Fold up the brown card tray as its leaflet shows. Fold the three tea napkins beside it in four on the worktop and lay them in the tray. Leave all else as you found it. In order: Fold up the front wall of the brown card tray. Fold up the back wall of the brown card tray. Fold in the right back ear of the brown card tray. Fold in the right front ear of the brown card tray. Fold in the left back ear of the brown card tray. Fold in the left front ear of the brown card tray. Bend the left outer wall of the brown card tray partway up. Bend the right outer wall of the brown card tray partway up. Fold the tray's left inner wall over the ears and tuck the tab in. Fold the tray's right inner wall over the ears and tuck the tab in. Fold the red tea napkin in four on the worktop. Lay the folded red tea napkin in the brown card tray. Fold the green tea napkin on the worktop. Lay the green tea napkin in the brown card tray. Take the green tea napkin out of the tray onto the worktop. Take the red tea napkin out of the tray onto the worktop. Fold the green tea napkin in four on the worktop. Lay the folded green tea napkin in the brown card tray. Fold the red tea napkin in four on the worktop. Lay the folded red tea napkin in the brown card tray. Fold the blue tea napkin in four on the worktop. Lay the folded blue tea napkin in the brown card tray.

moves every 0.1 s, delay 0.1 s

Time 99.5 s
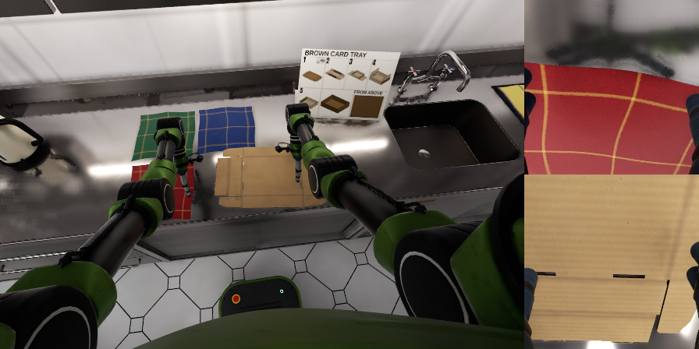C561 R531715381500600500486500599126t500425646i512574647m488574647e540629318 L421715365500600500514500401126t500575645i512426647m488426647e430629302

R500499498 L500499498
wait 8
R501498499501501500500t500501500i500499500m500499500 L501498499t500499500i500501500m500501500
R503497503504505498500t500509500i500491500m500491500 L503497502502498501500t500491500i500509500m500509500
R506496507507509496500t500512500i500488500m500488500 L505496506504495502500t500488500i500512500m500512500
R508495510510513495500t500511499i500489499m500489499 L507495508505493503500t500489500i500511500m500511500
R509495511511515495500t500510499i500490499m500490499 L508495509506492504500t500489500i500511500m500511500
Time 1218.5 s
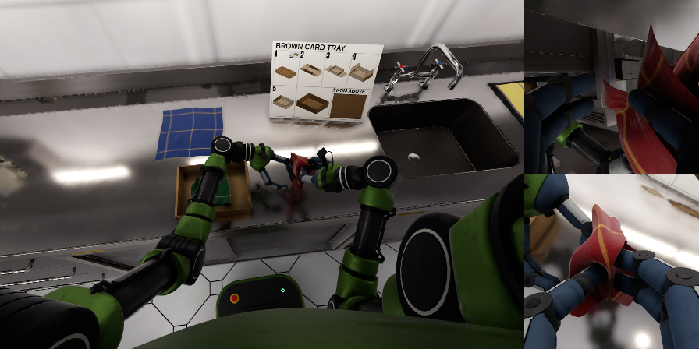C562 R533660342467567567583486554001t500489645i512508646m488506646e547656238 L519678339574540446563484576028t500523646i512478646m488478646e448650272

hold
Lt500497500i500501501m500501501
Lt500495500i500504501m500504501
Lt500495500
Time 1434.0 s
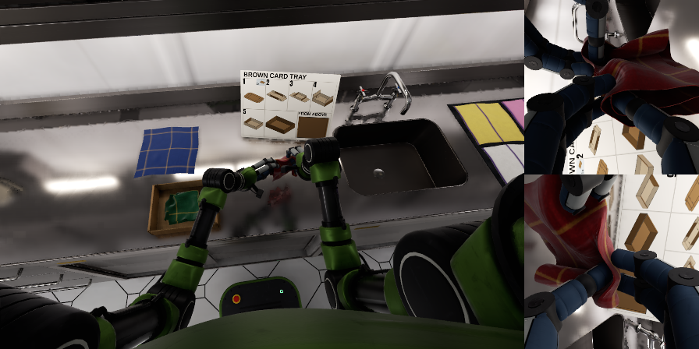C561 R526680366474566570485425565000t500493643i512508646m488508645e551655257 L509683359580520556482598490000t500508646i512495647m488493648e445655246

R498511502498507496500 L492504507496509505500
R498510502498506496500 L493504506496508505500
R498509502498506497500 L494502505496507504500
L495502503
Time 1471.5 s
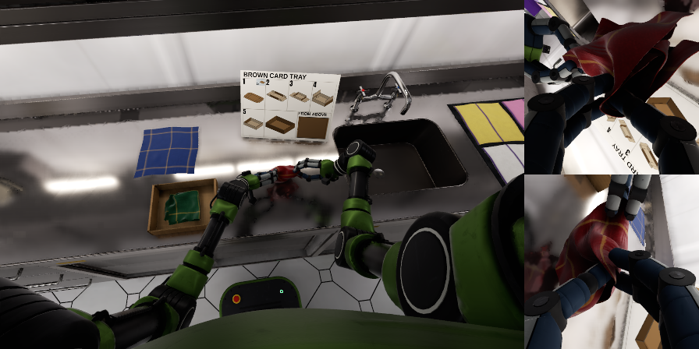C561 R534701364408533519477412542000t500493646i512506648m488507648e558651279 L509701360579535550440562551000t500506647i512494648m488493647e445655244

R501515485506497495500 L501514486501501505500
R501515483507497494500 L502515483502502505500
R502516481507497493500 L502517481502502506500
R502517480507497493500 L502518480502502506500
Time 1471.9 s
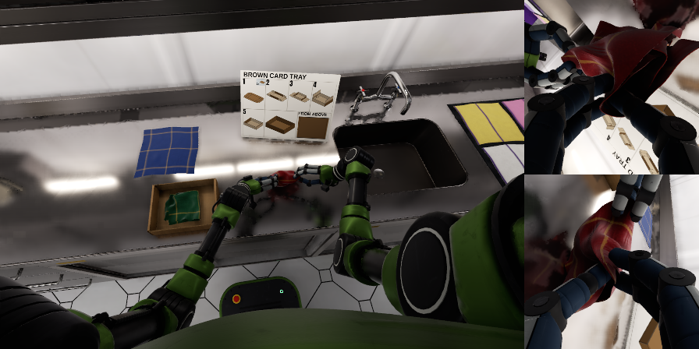C561 R534706360409537519471411535000t500493646i512506648m488507648e557652274 L509706357578538549438558552000t500506647i512494648m488493647e445655242

R502517480507497493500 L502518479502502507500
R502517479507496493500 L503518478502503507500
R502517478507496492500 L502518478502503507500
R502517477507496493500 L503517477502503506500
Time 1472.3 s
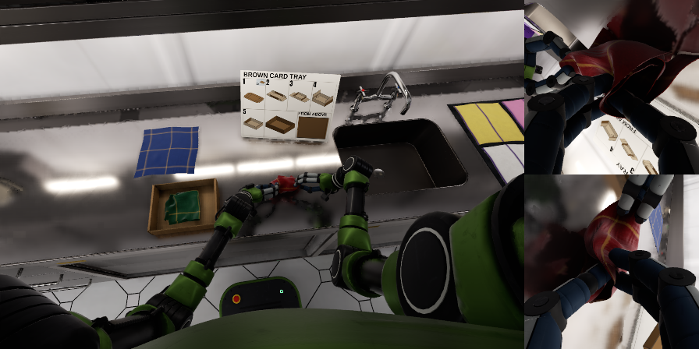C561 R535712354411543519463411527000t500493646i512506648m488507648e555654268 L510712351576543548435553555000t500506647i512494649m488493647e443655239

R503516477506496493500 L502516478502502506500
R503515478506497494500 L502515478502502505500
R503513480505497494500 L502514479501502505500
R502513481504497495500 L502512481501502504500
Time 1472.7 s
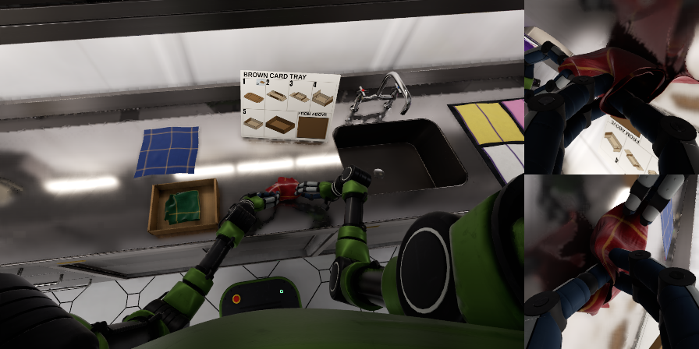C561 R536717348414548518456413520000t500493646i512506649m488507648e554655261 L511717344575547547434548558000t500506647i512494649m488493647e442655236

R502511483504497495500 L502511483501502504500
R502509486504498496500 L501510486501502504500
R501507488503498496500 L501508488
R501506490503498497500 L501506490500501502500
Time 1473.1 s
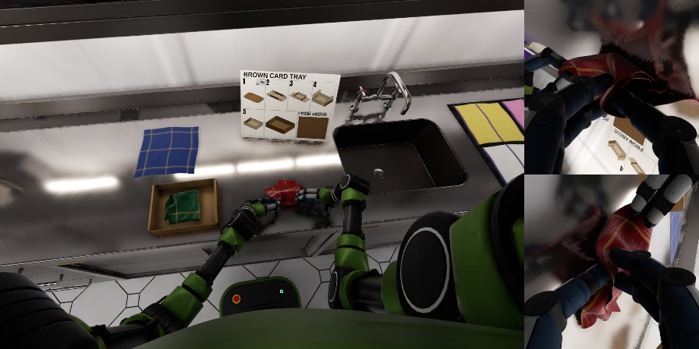C561 R537721343416551518451414515000t500493646i512506649m488507648e552655255 L512721339574550546433544560000t500506647i512494649m488493647e441655234

R501505492 L501505492
R501505493502499498500 L501505493499500501500
R500504494501499499500 L500504494
R500503496501499499500
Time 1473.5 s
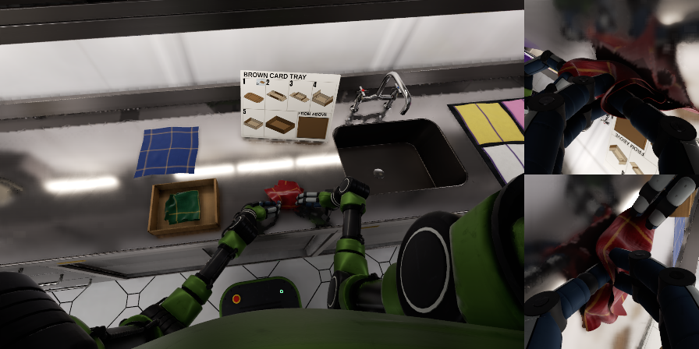C561 R537723341417553518449415512000t500493646i512506649m488507648e551655253 L512722337573551546433543560000t500506647i512494649m488493647e440655233

L500501497500500501500
hold
R500499499
hold
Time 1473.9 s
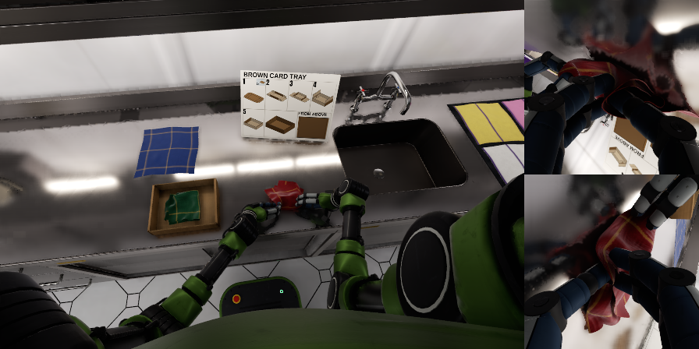C561 R537723340417553517448415511000t500493646i512506649m488507648e551655252 L512723336573552545432543560000t500506647i512494649m488493647e440655233

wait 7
L499499500497498499500
L499499501494497497500
L499498502491495496500
L499498503489494495500
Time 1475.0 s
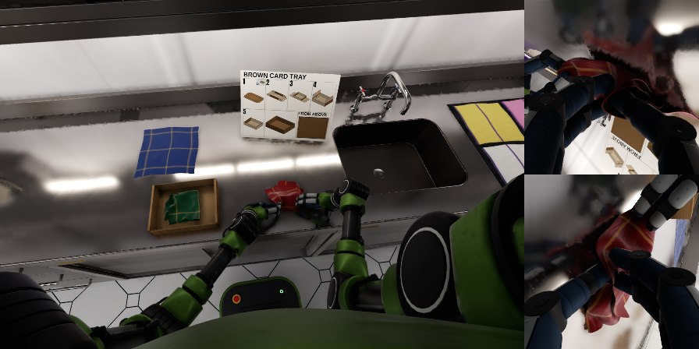C561 R537723340417553517448415511000t500493646i512506649m488507648e551655252 L512723337573552545432546557000t500506647i512494649m488493647e440655233

L500498503487493494500
L500498503486493493500
L500498503484492493500
L500497504483491492500
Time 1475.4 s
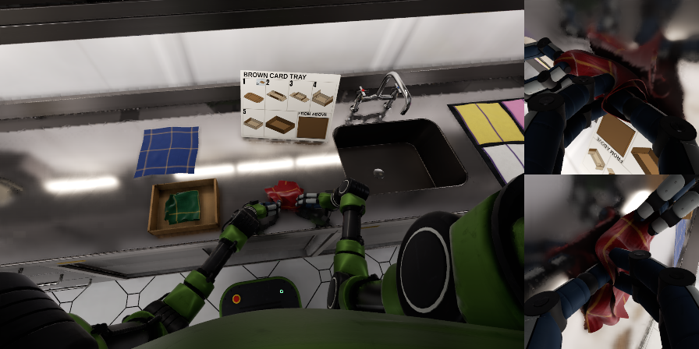C561 R537723340417553517448415511000t500493646i512506649m488507648e551655252 L512723338573553543431558544000t500506647i512494649m488493647e441655235

L500497505482490492500
L500497505481490491500
L499498505481490491500
L500497505481491491500
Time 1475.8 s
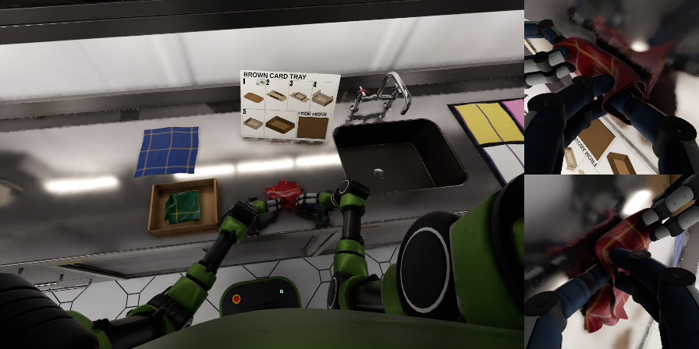C561 R537723340417553517448415511000t500493646i512506649m488507648e551655252 L512722340573555541434571525000t500506647i512494649m488493647e443655239

L499498504482491492500
L500497504483492493500
L500498504485492493500
L500498504486493494500
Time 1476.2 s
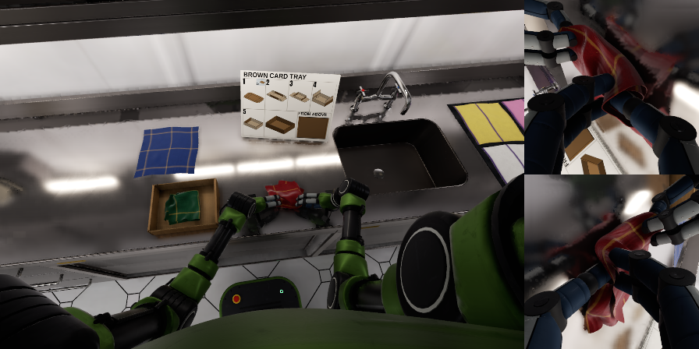C561 R537723340417553517448415511000t500493646i512506649m488507648e551655252 L512722341574556537439579504000t500506647i512494649m488493647e445655243

L499498503488494494500
L499498502489495495500
hold
hold
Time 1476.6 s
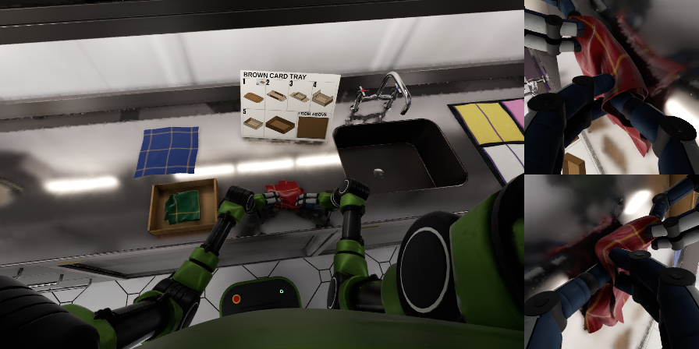C561 R537723340417553517448415511000t500493646i512506649m488507648e551655252 L512721342575556535444582489000t500506647i512494649m488493647e447655247

hold
hold
L500499499500499500500
Lt500494496i500506497m500504498
Lt500504498i500496498m500496499
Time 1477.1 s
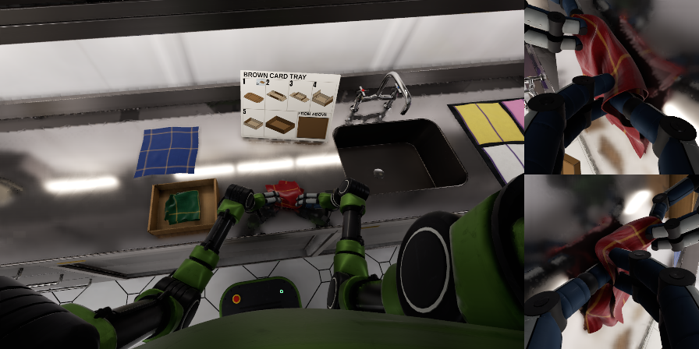C561 R537723340417553517448415511000t500493646i512506649m488507648e551655252 L513721342575556534445582487000t500506647i512494649m488493647e447654248

L499500499t500511498i500490498m500490499
Lt500512499i500489499m500489500
Lm500493500
hold
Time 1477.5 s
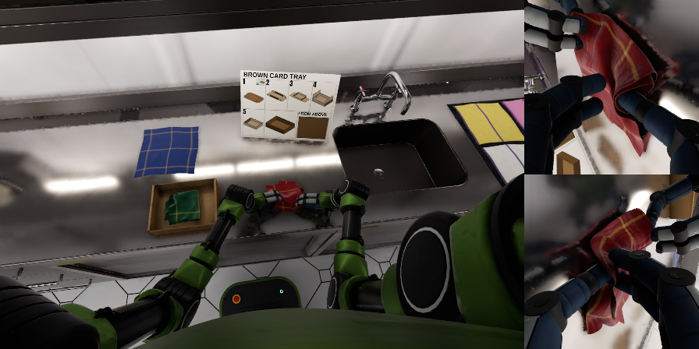C561 R537723340417553517448415511000t500493646i512506648m488507647e551655252 L512721342575556535445582487014t500516645i512485646m488485646e447654248

Li500499500m500499500
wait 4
L500500499500501500500
L500500498502502501500
L500500498503504502500
L500500496505505503500
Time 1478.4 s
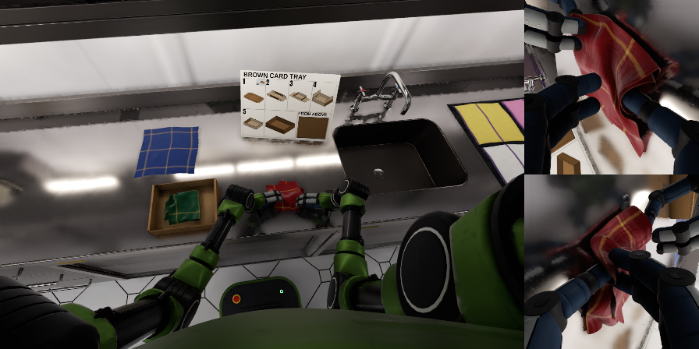C561 R537723340417553517448415511000t500493646i512506648m488507647e551655252 L513721342575556534444582488018t500519645i512483647m488483646e447654248

L500501495505506503500
L501501493506506503500
L501501492506506503500
L502501491506506503500
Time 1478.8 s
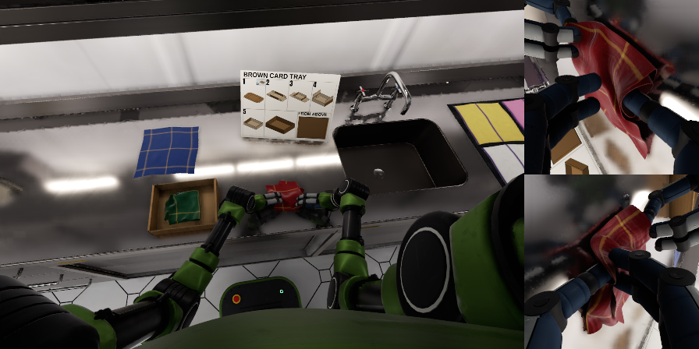C561 R537723340417553517448415511000t500493646i512506648m488507647e551655252 L513722341576557533441581496018t500519645i512483647m488483646e447655247

L502501491505505503500
L501501493504504502500
hold
hold
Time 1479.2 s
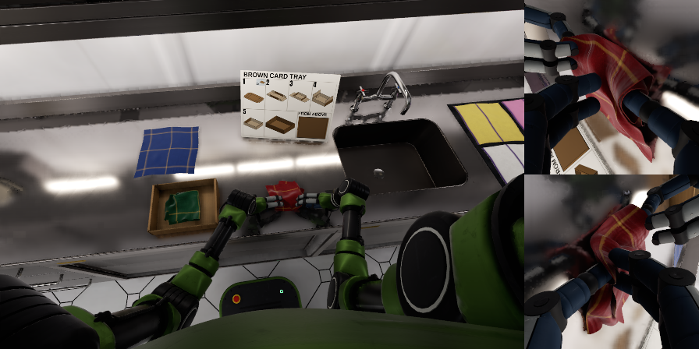C561 R537723340417553517448415511000t500493646i512506648m488507647e551655252 L513722339576557532439579503018t500519645i512483647m488483646e446655245

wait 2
L501499499
L503500499
L505500499
L506501500
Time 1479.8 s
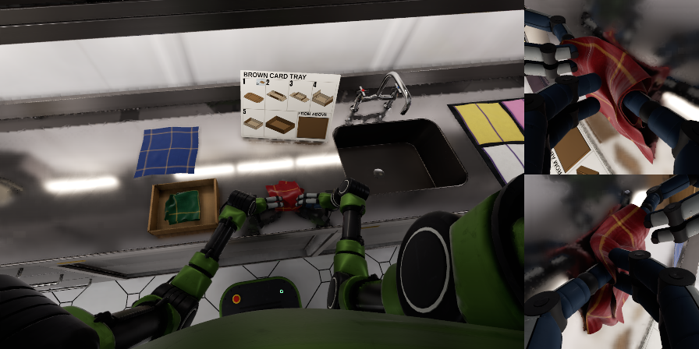C561 R537723340417553517448415511000t500493646i512506648m488507647e551655252 L514722338576557531439579504018t500519645i512483647m488483646e446655245

L505500500
L504500500
hold
hold
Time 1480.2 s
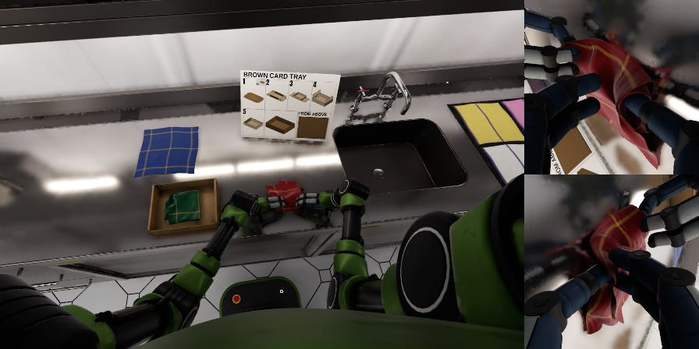C561 R537723340417553517448415511000t500493646i512506648m488507647e551655252 L515723339576557531439579504018t500519645i512483647m488483646e447655246

hold
hold
L500500499t500496500i500505500m500504500
hold
L500501498t500496500i500505500m500504500
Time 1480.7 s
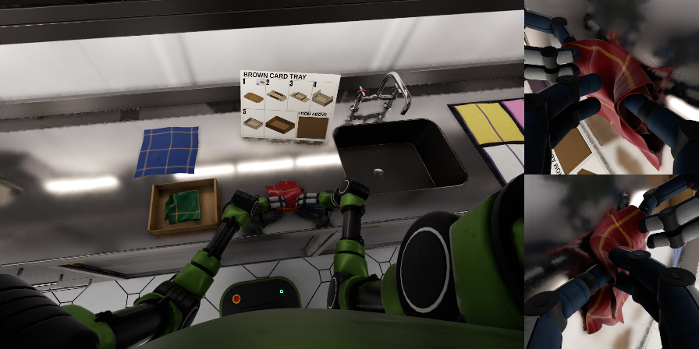C561 R537723340417553517448415511000t500493646i512506648m488507647e551655252 L516723339576557531439579504015t500517645i512485647m488485646e447655246

L499501498t500496500i500505500m500504500
L499501498t500496500i500505500m500504500
L499501498t500496500i500505500m500505500
L499501498t500496500i500505500m500505500
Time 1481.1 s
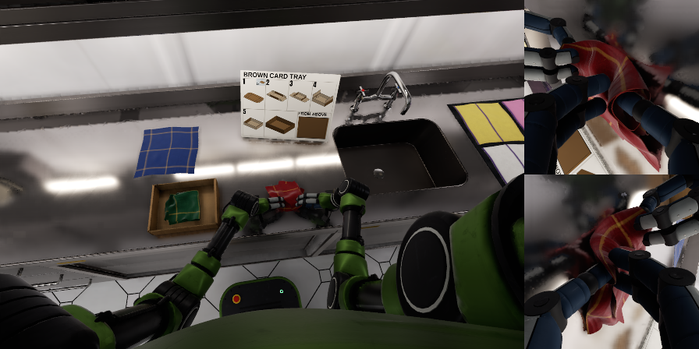C561 R537723340417553517448415511000t500493646i512506648m488507647e551655252 L516723338576557531439579504005t500512645i512491647m488489646e447655246

L499501498t500496500i500506500m500505500
Lt500496500i500506500m500505500
Lt500495500i500506499m500505500
Lt500495500i500505499m500505500
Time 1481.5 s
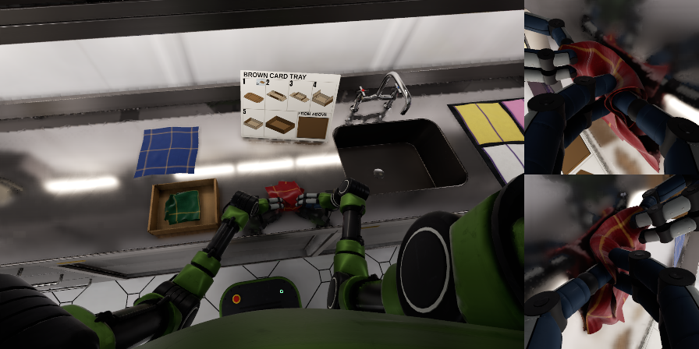C561 R537723340417553517448415511000t500493646i512506648m488507647e551655252 L516724338576557531439579504000t500509646i512496648m488495647e447655246

Lt500498499i500503498m500503499
Lt500494497i500507497m500505497
Lt500491496i500510496m500508497
Lt500488495i500511495m500509496
hold
Lt500489495
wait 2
R499497500500501501500 L499496501498499498500
R499495502499501501500 L498492504495497497500
R499493504498501502500 L497488507493496495500
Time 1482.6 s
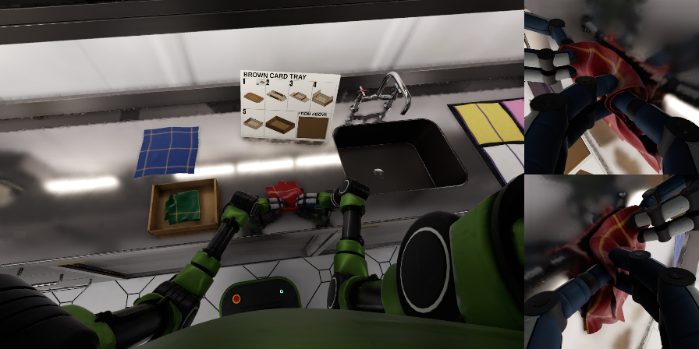C561 R537723340417553518448415511000t500493646i512506648m488507647e551655252 L516723338576557531439579503000t500508646i512496648m488496647e447655246

R499492505498501502500 L497486508492495494500
R499492505497502503500 L497485509492495493500
R499491505497502503500 L497485509492495493500
R499490506497502503500 L496485509491495493500
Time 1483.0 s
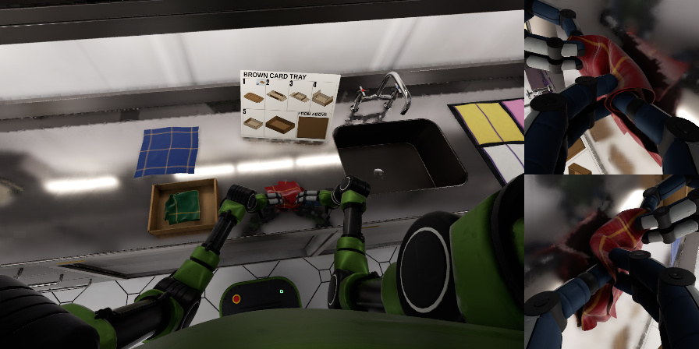C561 R537721342416551518451414514000t500493646i512506648m488507647e552655254 L515719341578555531444583493000t500508646i512496648m488496647e447654248

R499490507497502503500 L496485509490495493500
R498489508497502503500 L496485510489494492500
R498488508497502504500 L496485510488494492500
R498487508496502504500 L496486511487494492500
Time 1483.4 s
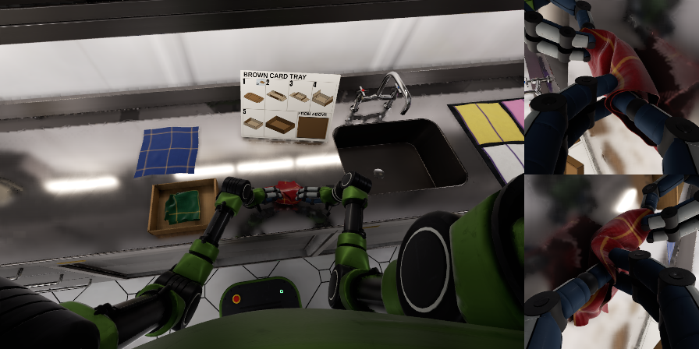C561 R537718344415549518454413518000t500493646i512506648m488507647e552655256 L514715344580552530452586481000t500508646i512496648m488496647e448654251

R498486509496502504500 L497485511486494491500
R498486511496503504500 L497485512485493491500
R498485512496503505500 L496485512484493491500
R498485513496503505500 L496485512484493490500
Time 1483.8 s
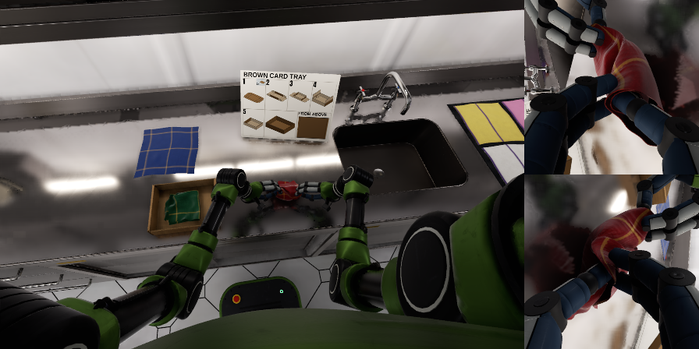C561 R536714347413546518458412523000t500493646i512506648m488507647e553655259 L513710348583548528462585465000t500508646i512496648m488496647e448653256

R498483513496502505500 L496485512483493490500
R497483513495502505500 L497486511483493490500
R497482513495502505500 L497485511483492490500
R497482513495503505500 L497485510483492490500
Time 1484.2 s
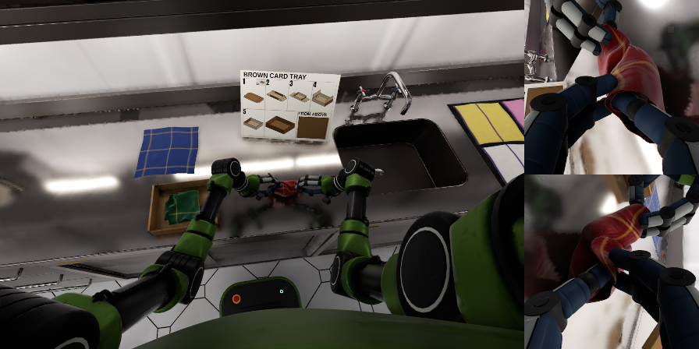C561 R535709352411542518464411528000t500493646i512506648m488507647e555655264 L512706352586544526474581447000t500508646i512496648m488496647e449651263

R497482512496503505500 L496484510483492490500
R498482512496502505500 L496484509483493490500
R498482510497501504500 L496484508483493491500
R498482510498501503500 L497485507483493491500
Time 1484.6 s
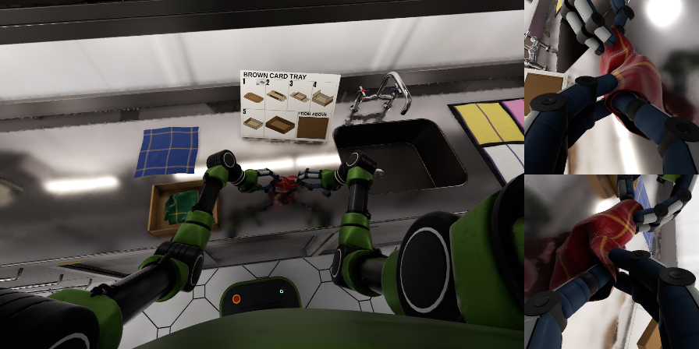C561 R535703356410538519470411534000t500493646i512506648m488507647e556654268 L511701355588540526488572431000t500508646i512496648m488496647e448649269

R498483509498501503500 L498485507484494492500
R497483508 L497486506485494492500
R497484507498501502500 L497486506486494493500
R498484506499501502500 L497487505486494493500
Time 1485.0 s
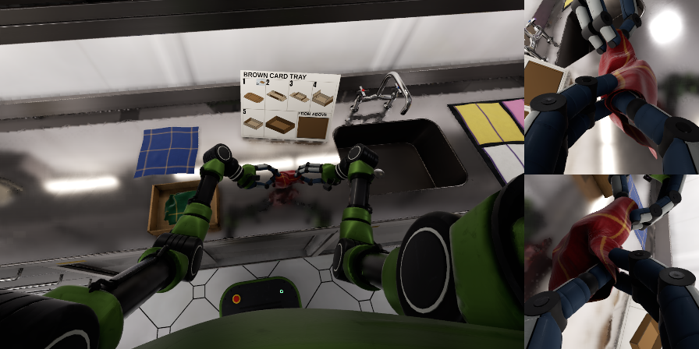C561 R534698359409536519473411536000t500493646i512506648m488507647e557653271 L511697358590537525499559419000t500508646i512496648m488496647e448647274

R498485505498501502500 L498487504487495493500
R498486505 L498488504488495494500
R498486504499500502500 L498489503489496494500
R498487504499500502500 L498490503490496495500
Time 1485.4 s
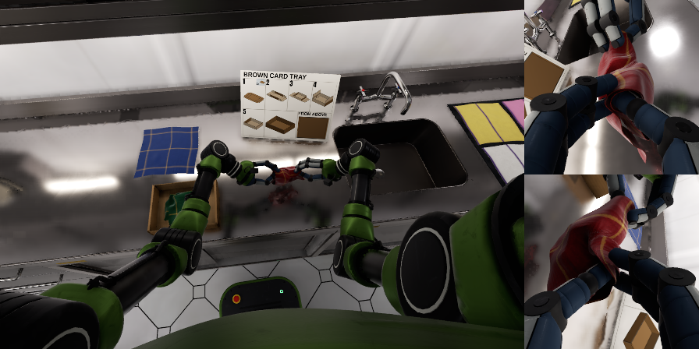C561 R534694361408535519474411538000t500493646i512506648m488507647e557653273 L510693359591534526507547412000t500508646i512496648m488496647e447646277

R498488503 L498491502490496495500
R498488503499501501500 L498490502491496495500
R498489502499501501500 L498491502491496495500
hold
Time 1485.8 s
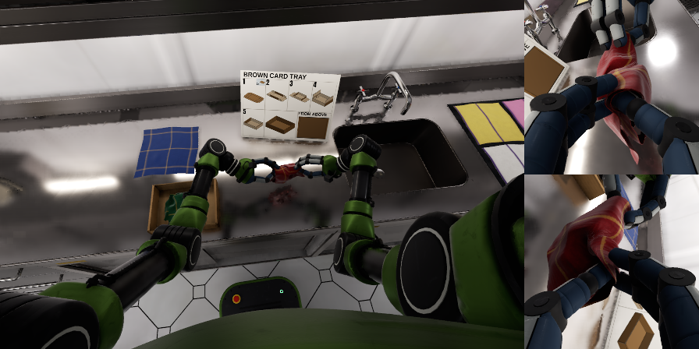C561 R533690362408533519476411539000t500493646i512506648m488507647e557652275 L510690360591532526513537408000t500508646i512496648m488496647e447645278

R499495500
hold
hold
hold
R498500499499500502500 L498499499
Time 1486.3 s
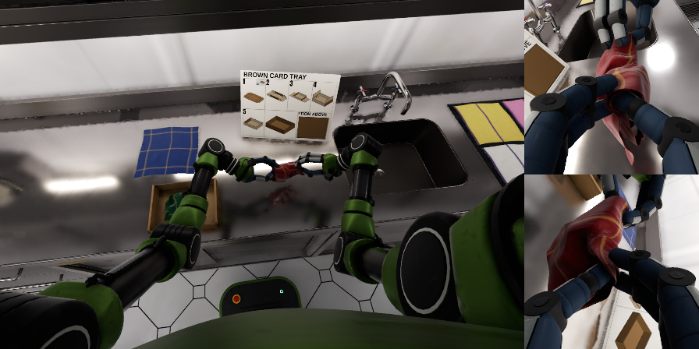C561 R533689363408533519477411540000t500493646i512506648m488507647e558652275 L509689361591531526516532407000t500508646i512496648m488496647e447645279

R497500499497501503500 L496499498499499500500
R495501498496501505500 L494500498499499499500
R495501498495501505500 L493500498
R494501497494501506500 L492501499499499499500
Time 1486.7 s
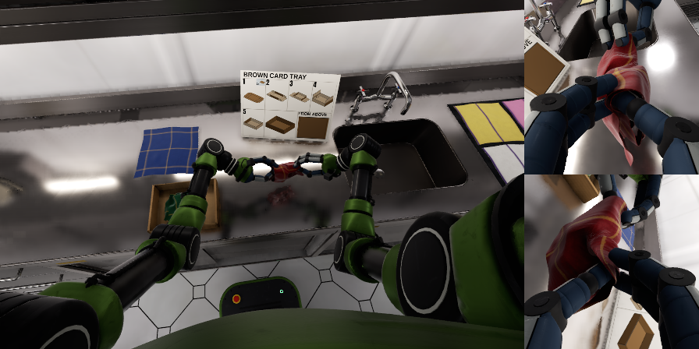C561 R532689363407530519480412542000t500493646i512506648m488507647e558652276 L508689361591531527517532407000t500508646i512496648m488496647e446645279

R493501497493502507500 L491501499498499499500
R492501497492502508500 L490501499498499498500
R492502498492502509500 L489501498498499498500
R492502498492502509500 L488500498498499498500
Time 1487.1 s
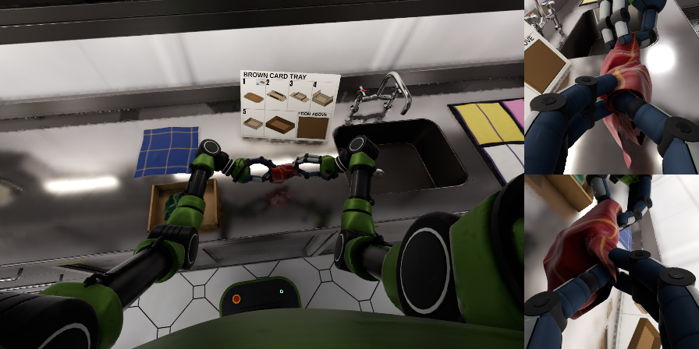C561 R530689362405525519488414549000t500493646i512506648m488507647e558652277 L506690361592530527518530406000t500508646i512496648m488496647e445645279

R491502497492502509500 L488501498
R491502497492502509500 L489501498498499498500
R492501497492502509500 L490501498
R493502497493502508500 L490500499498499499500
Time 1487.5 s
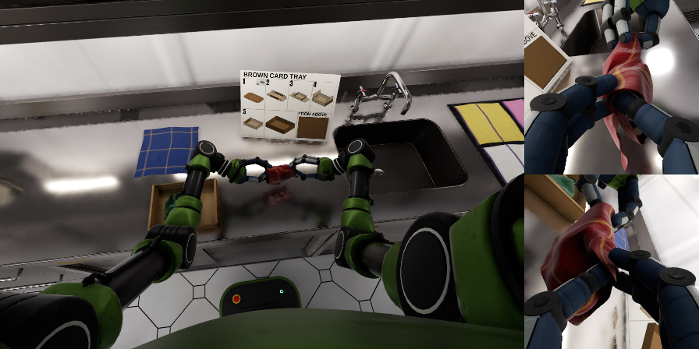C561 R528690362403517519497418557000t500493646i512506648m488507647e559651278 L502691360592529527519527406000t500508646i512496648m488496647e444645279

R494501497493501507500 L491500499
R494501498495501506500 L492500499498500499500
R495501498495501505500 L493500498
hold
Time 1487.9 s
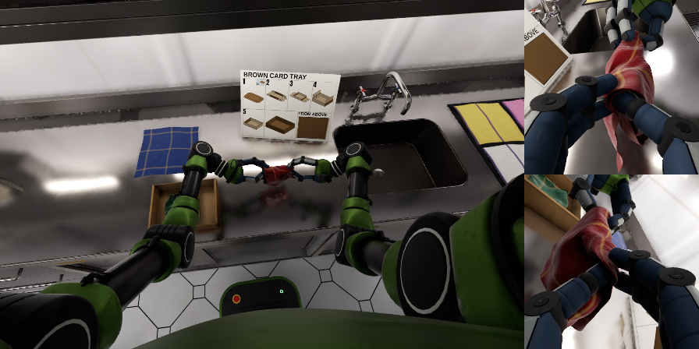C561 R526690361402510520504422563000t500493646i512506648m488507647e559651280 L500691361592528527520525405000t500508646i512496648m488496647e443645279

hold
hold
R499499498
hold
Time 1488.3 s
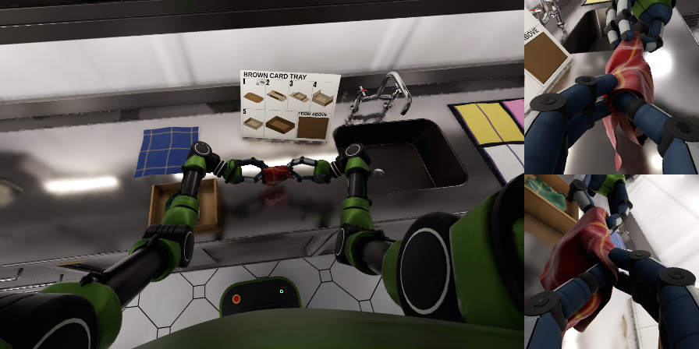C561 R525691361402509520506424564000t500493646i512506648m488507647e559651280 L499691360592528527520525405000t500508646i512496648m488496647e443645279

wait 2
R499503500 L499503500
R499506501 L499507501
R499509502 L499510502
R500511502 L499511502
